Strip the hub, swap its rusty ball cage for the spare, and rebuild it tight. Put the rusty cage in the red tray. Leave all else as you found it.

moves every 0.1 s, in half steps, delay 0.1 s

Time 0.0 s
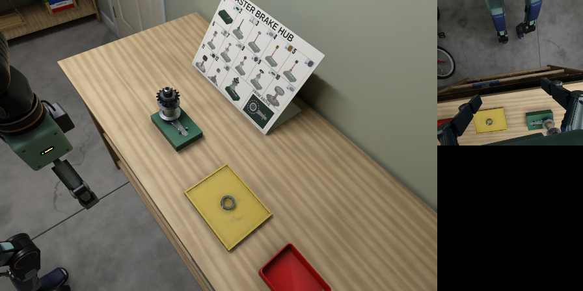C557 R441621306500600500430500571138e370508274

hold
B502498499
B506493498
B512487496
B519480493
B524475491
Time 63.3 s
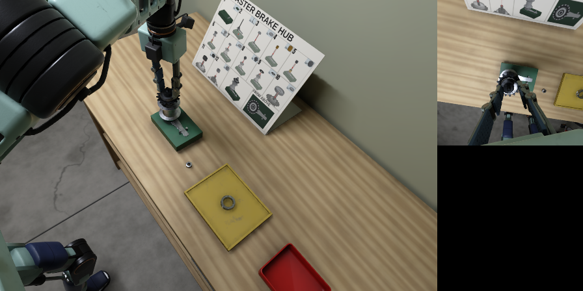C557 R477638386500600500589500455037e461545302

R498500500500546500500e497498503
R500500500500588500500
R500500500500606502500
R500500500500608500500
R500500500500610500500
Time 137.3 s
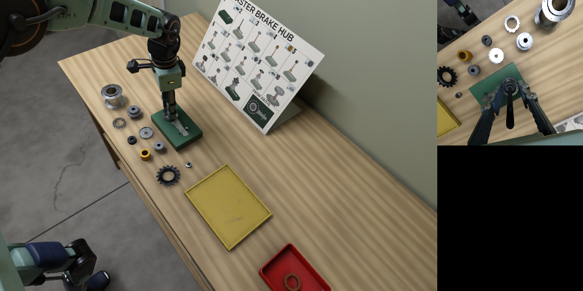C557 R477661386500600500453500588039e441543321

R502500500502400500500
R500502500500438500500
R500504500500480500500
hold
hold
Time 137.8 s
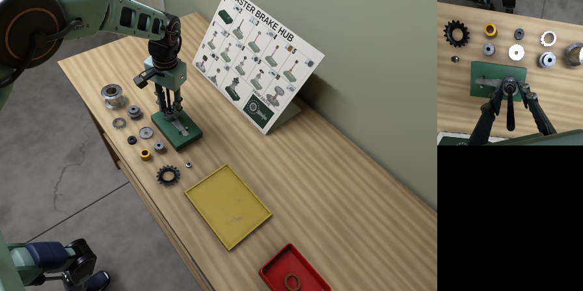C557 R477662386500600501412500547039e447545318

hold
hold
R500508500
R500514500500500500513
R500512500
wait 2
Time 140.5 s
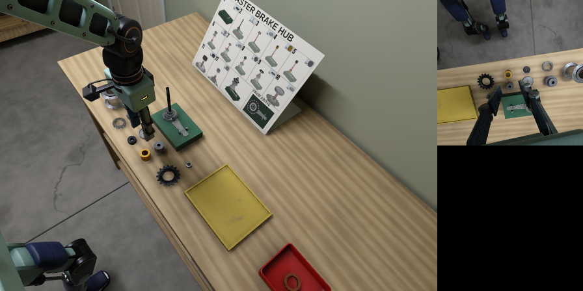C557 R462648354500600501430500572047e431519296

R499574494500514500500
R498552499
R500530500
R500512498
hold
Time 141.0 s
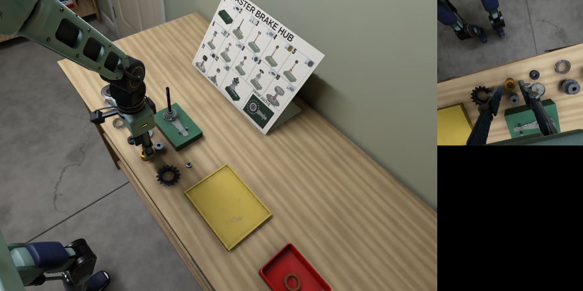C557 R461665352500600500438500578047e436525304

hold
R500514500500502500500
R500528500
R500530500500500500500
R500524500
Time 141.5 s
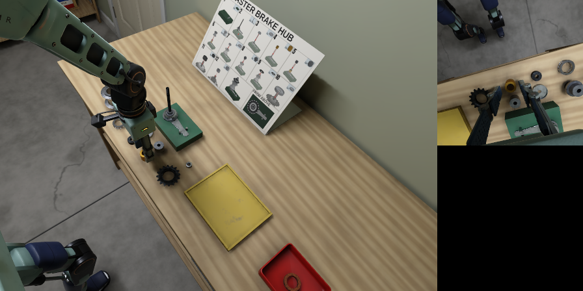C557 R461669351500600500439500579047e437527306

R500518500
R500510502
hold
hold
R500500498500500500460
R500500498500500500460e505502495
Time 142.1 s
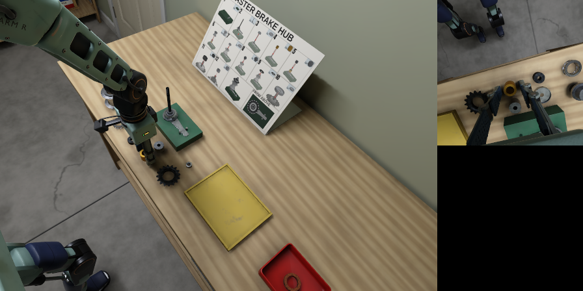C557 R461673352500600500438500579047e439529308

R500500500500500500460
R500500500500500500461
hold
hold
R500498500
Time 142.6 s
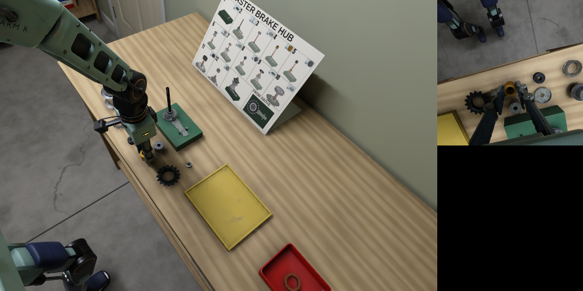C557 R461673352500600500438500579030e439530307

R500488500
R500472500
R500446502
R501422506
R505410513
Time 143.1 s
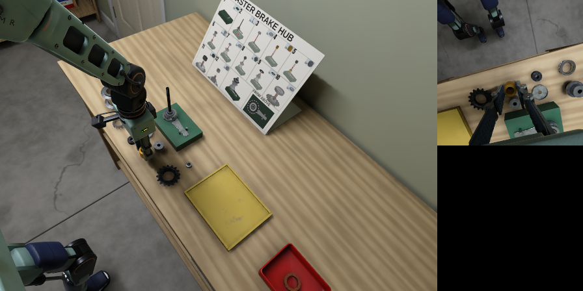C557 R461666352500600500438500579030e437526304

R509408520
R514414531
R521418542
R526428555
R531440566
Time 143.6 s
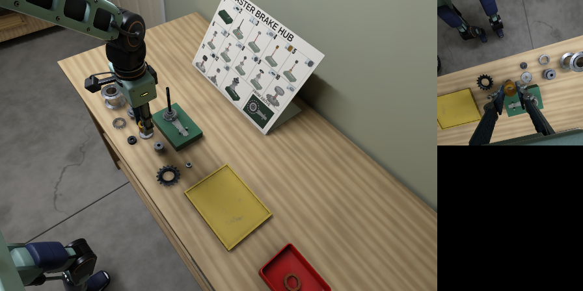C557 R464642359500600500438500579030e431519297

R536454576
R539468579
R535482574
R531490564
R522494546
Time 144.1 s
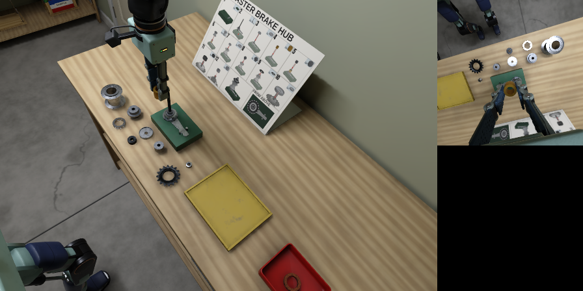C557 R473631379499600499438500579030e436527307

R513498528
R507500513
R503500503
hold
hold
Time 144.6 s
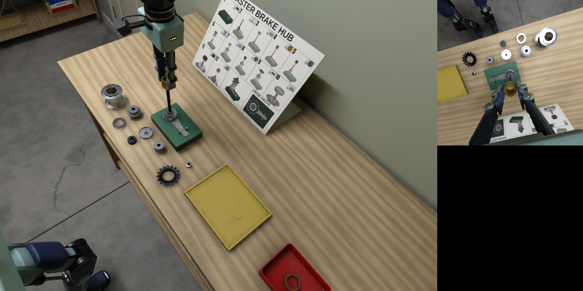C557 R477630386500600500438500579030e438533312

R500512500
R500530500
R500556500
R500572500
R500580500
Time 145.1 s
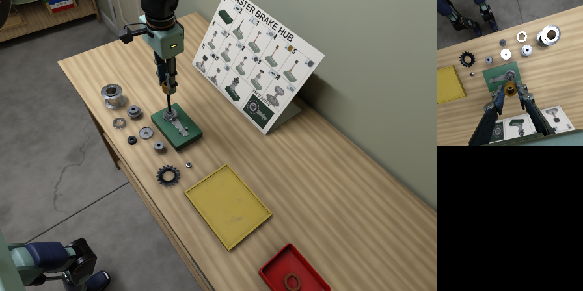C557 R477637386500600500438500579030e439534313

R498578500
R499564502
R500550500
R500532500
R500522500
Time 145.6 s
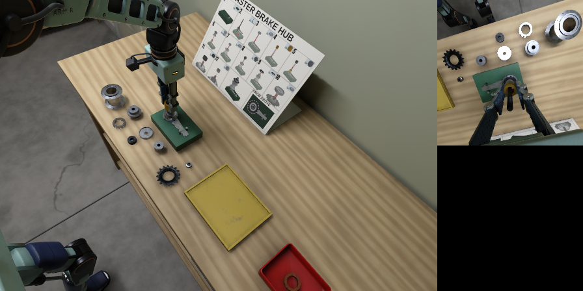C557 R477656386500600500438500579030e442541318

R500514500
R500512500
hold
hold
R500500500500500500513
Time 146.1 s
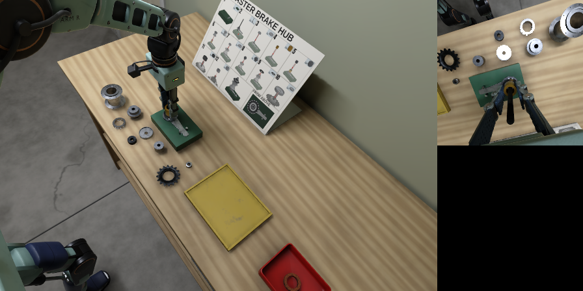C557 R477660386500600500438500579030e443543319

hold
hold
hold
R500498500
R500482500
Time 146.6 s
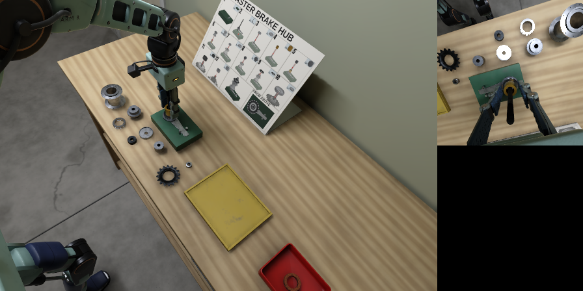C557 R477660386500600500438500579043e443543319

R500460500
R500430498
R500406500
R500400500e489464472
R499408494500500500504
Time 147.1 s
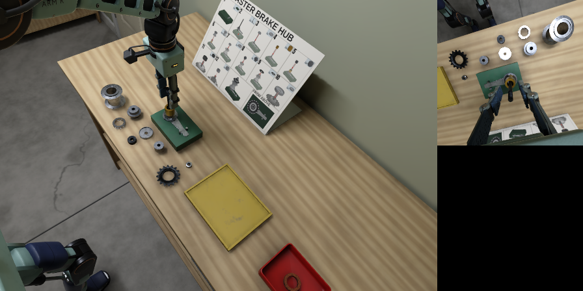C557 R477646386500600500438500579043e440537315

R495432472
R487462448
R481494424
R478524413
R479554419
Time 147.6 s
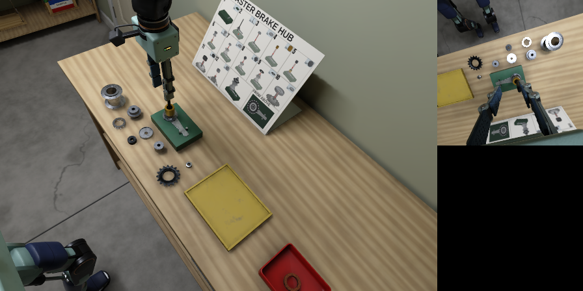C557 R475631376501600501438500579047e436525304

R484576438
R491594457
R495602470
R496592484
R496582493
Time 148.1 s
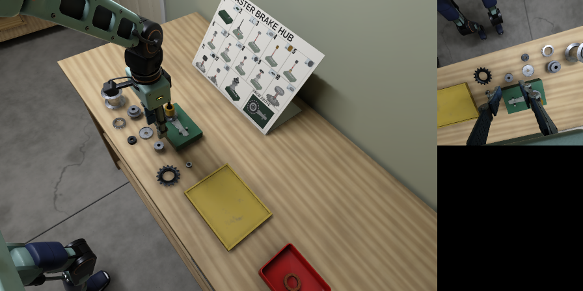C557 R471652360500600501438500579047e437525301

R500554500
R500532500
R500512500
R500504498
hold
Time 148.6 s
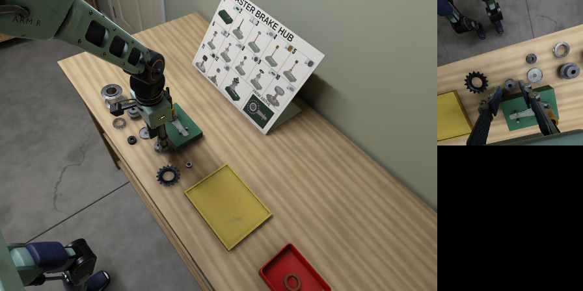C557 R470665359500600500438500579047e441530307

hold
R500512500
R500526500
R500530502
R500524502
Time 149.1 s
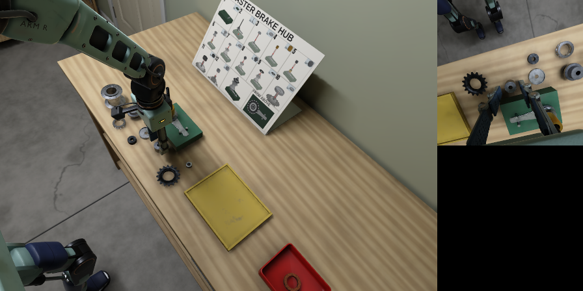C557 R471669359500600500438500579047e442532308

R498516500
R500508500
R500504500
hold
hold
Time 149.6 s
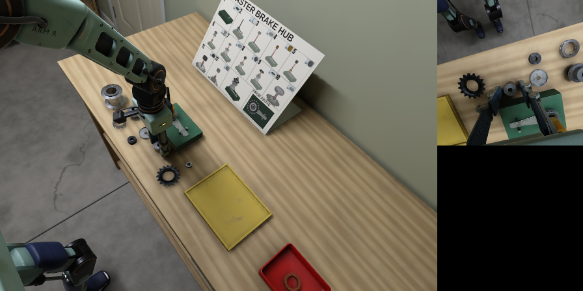C557 R471672359500600500438500579047e443534310

R500500500500500500460
R500500500500500500460
R500500500500500500460
R500500498500500500462
hold
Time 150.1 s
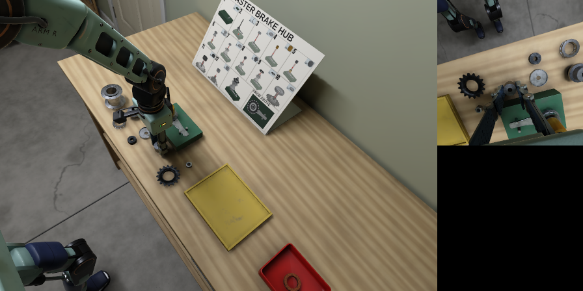C557 R471672359500600500438500579030e443534310

R500500500
R500498500
R500488500
R500472500
R499444502500508500500
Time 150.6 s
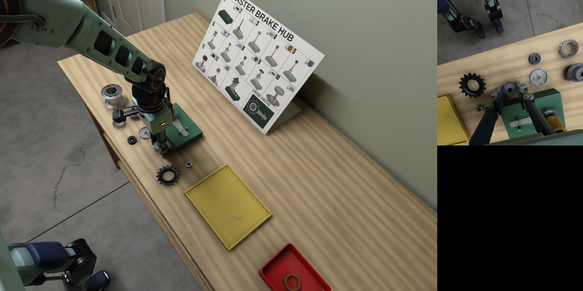C557 R471671359500600500438500579030e443533309

R501418506500516500500
R503404512498520500500
R505400519499522502500
R508404531500522500500
R510412541500522500500
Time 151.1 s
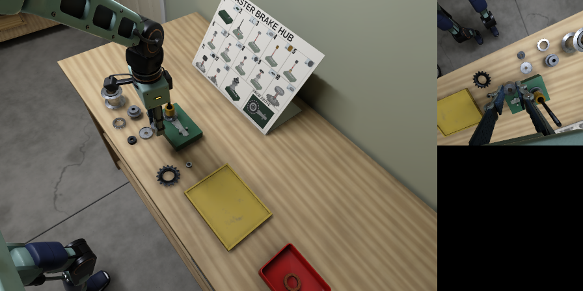C557 R471647362500600500452500588030e436524303

R514424556500522500500
R518438572500522500500
R520458578500520500500
R518478572500518500500
R514490554500512500500
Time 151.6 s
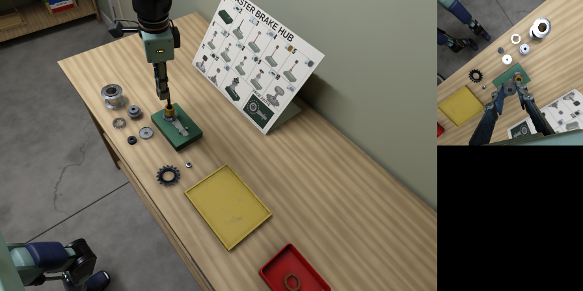C557 R475630380500600500471500596030e434527308

R508496533502508500500
R503498514
R501500504
R500500500
hold
hold
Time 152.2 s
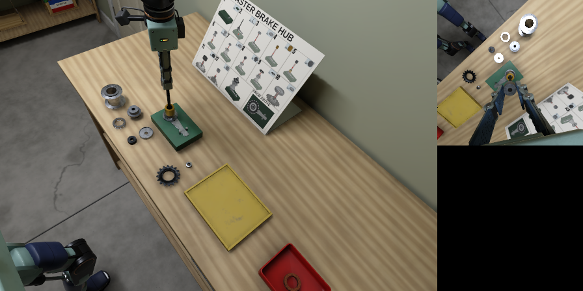C557 R477629386500600500476500597030e435532313

R502504500
R502510501
R502516501
R500516500
R500512500
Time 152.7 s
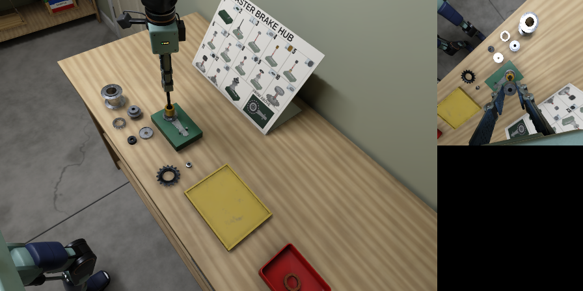C557 R477632386500600500476500597030e436532314

hold
hold
hold
R500520498
R500544500
R500570500e517524512
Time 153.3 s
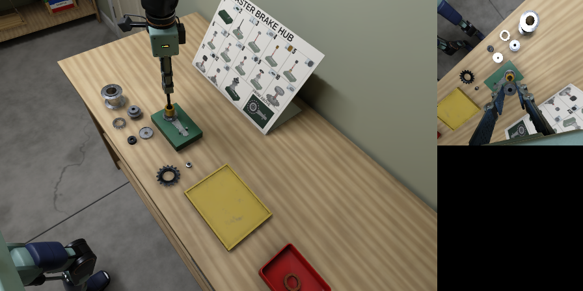C557 R477635386500600500476500597030e436533314

R500582500
R500568500
R500542500500492500500
R500520500500454500500
R500506500502412500500
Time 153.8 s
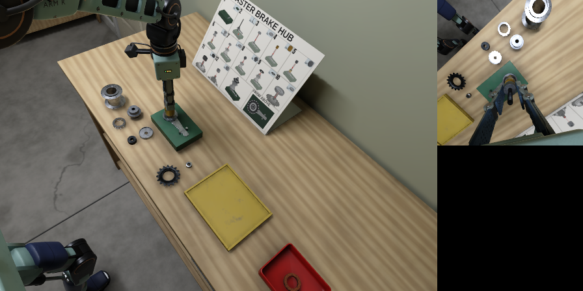C557 R477652386500600500473500596030e440540318

R500500500502396500500
R500502500500398500500
R500506500500438500500
R500508500500478500500
R500504500
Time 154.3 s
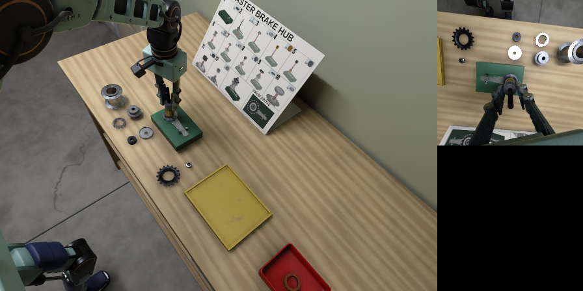C557 R477654386500600500412500548030e446542316

hold
R500500500500500500500
hold
R500502500500500500513
hold
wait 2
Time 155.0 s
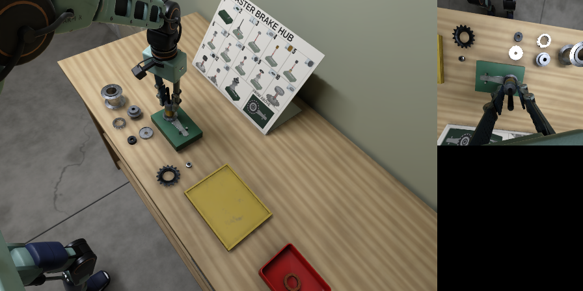C557 R477655386500600500412500547036e446542316

R500496500
R500484500
R500466500
R500440500
R500422500
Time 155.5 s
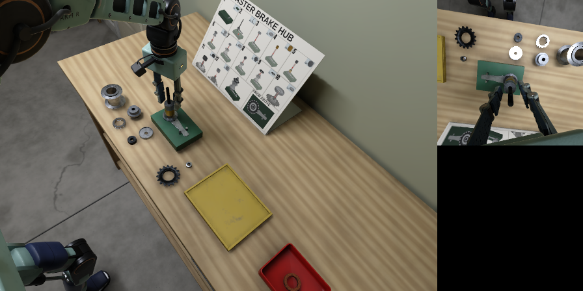C557 R477651386500600500412500547043e445540315

R500418500
R496430501500500500540
R479452507498504500540
R457466517498510500538
R434484525500514500500
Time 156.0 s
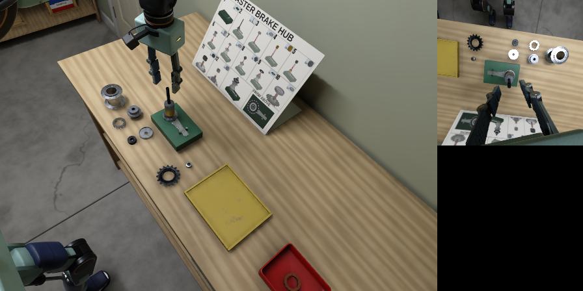C557 R475632387500600500413500548057e441533311

R417494531500516500500
R412500535500516500500
R410506535500516500500
R412514535500516500500
R416522534500516500500
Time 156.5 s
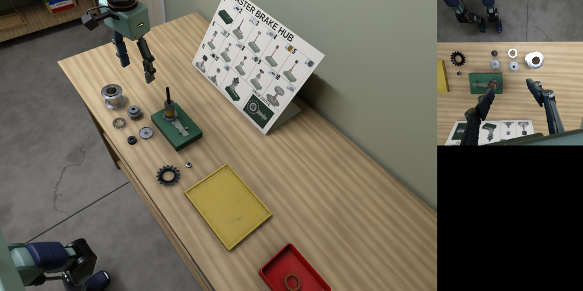C557 R453630395500600500421500561084e430531315

R419536531500516502500
R425548529500516502500
R436564524500518500500
R450576521500518500500
R470578512500514502500e499532529
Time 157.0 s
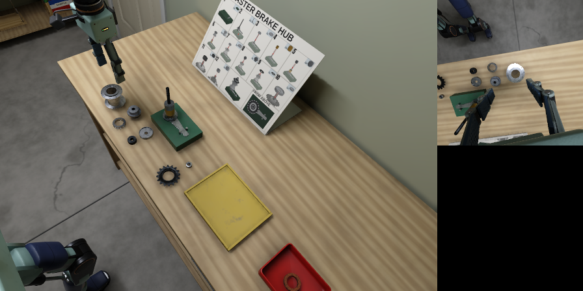C557 R432641403500600500432500573084e422535324

R487568505500512502500e506528523
R496548501e504520516
R498528500502502500500e502510508
R500512500
hold
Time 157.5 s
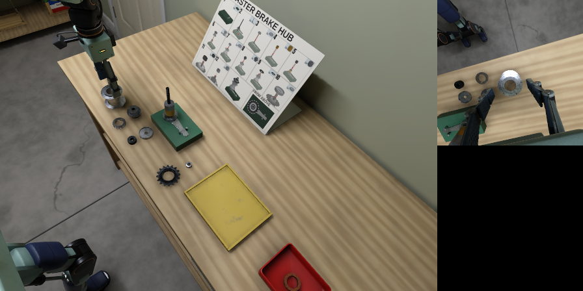C557 R428657405500600500438500579084e422542330

R500500500
hold
R500502500
R500512500
R500524500
R500526500
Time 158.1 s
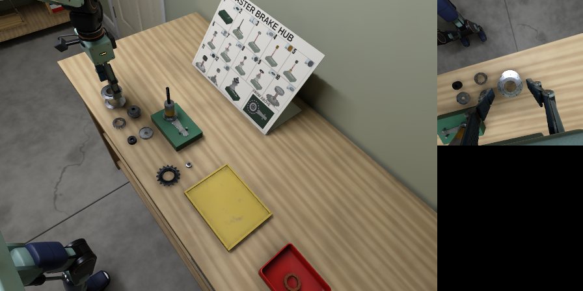C557 R428660405500600500438500579084e422542330

R500524500
R500516500
R500508500
R500504500
R500502500500500500460
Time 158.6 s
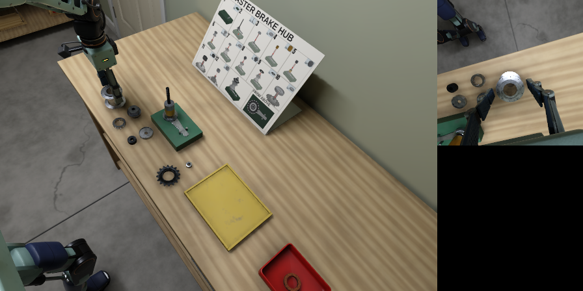C557 R428664405500600500438500579084e422545332

R500500500500500500460
R500500500500500500460
R500500500500500500460
R500500500500500500490
R500500500500500500490
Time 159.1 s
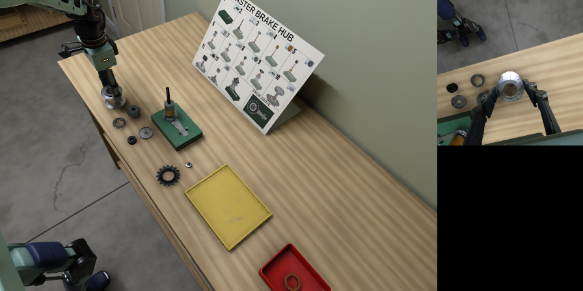C557 R428664405500600500438500579067e422545332

R500498500500500500490
R500488500
R500472500
R504444499500506500500
R507418496500512500500
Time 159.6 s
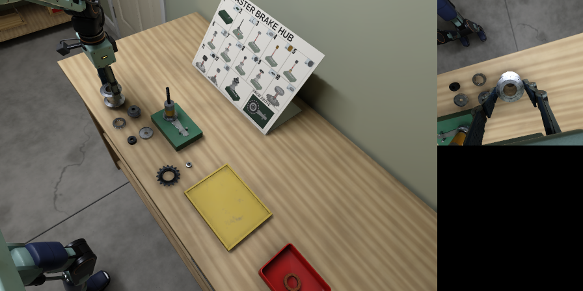C557 R428660405500600500439500579067e422544331

R518406491500514500500
R528406489500516500500
R541414483500516500500
R557420479500516500500
R567432473498516500500
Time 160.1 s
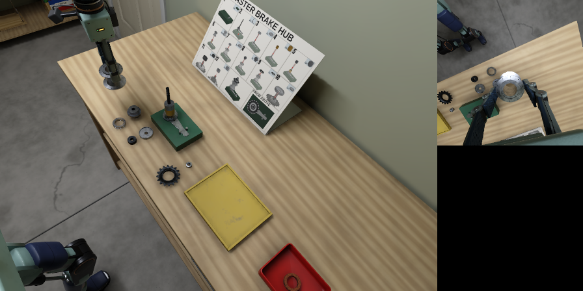C557 R436636402500600501451500587067e421533322

R575444471498516500500
R579456470500516500500
R584466466500516500500
R590474465500514498500
R588482465500514498500
